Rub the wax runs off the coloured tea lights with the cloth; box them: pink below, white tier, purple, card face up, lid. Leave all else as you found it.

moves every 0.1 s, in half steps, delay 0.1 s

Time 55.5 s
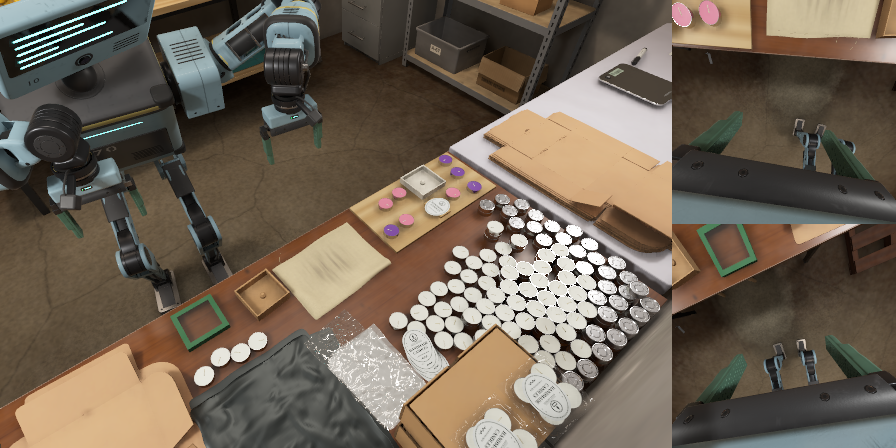C549 R388651386501600500412501453110e312610373 L474655442501600500412500453110e475600519

hold
B503502501
B512507505
B524513511
B535519516
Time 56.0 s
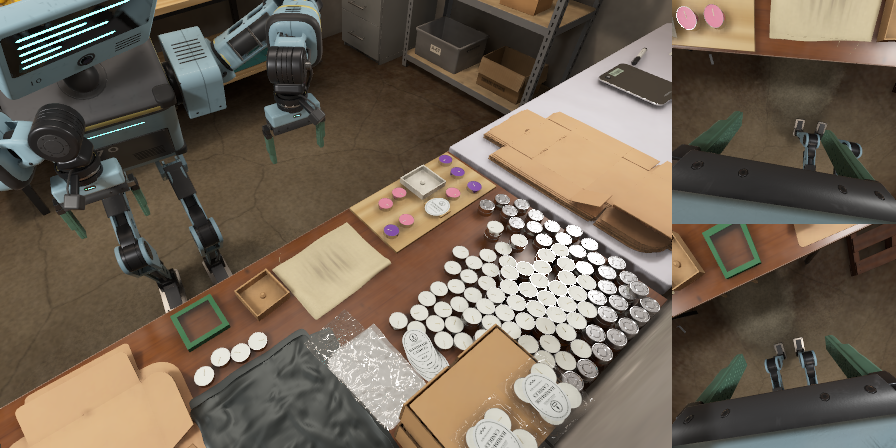C549 R392651384501600500412501452110e315610372 L477655442501600499412501452110e477600519

B544525519
B550528521
B552530522
B551530522
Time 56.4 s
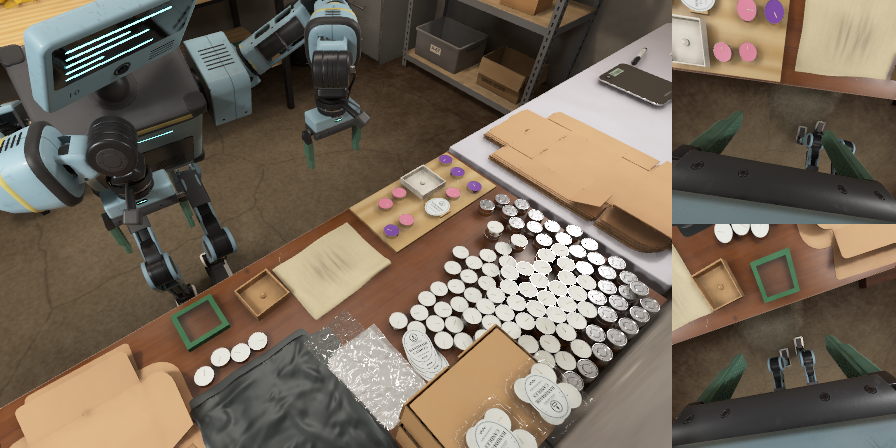C549 R419651376501600500416501446110e340610360 L500655438501600500415500447110e493600515

B548528521
B543524519
B535519516
B525513511
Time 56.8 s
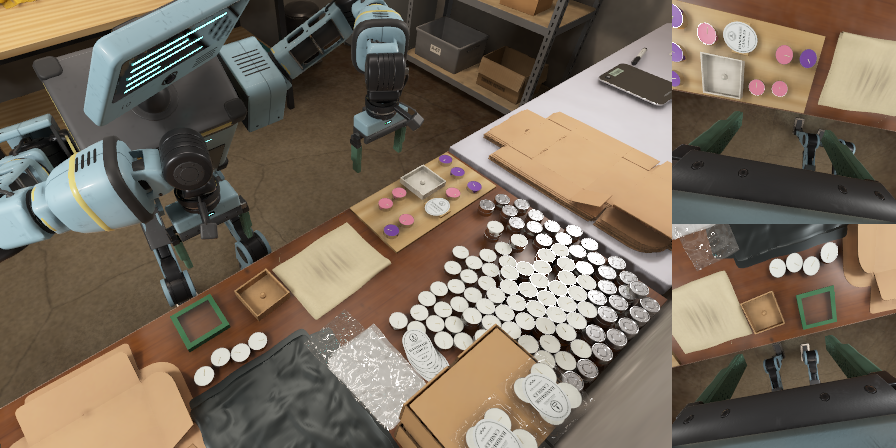C549 R447651368501600500419501441110e370610348 L524656436500600500419500442110e513600513

B513507506
hold
hold
hold
